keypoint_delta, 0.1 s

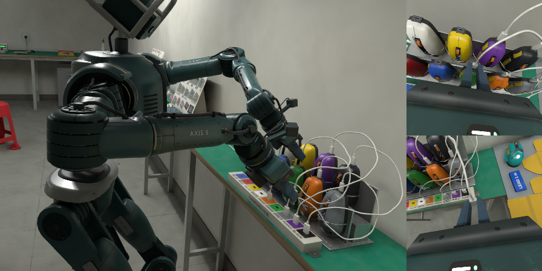R 214 334 729, 65 72 25, 36 0 -93, 15. L 306 337 1005, 66 71 24, 34 0 -94, 11. Base. Camera 1307, 2 28 96, 100 -7 0

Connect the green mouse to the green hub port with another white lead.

R500500500505500486495500514 L499503500496499511504499491 B500500500
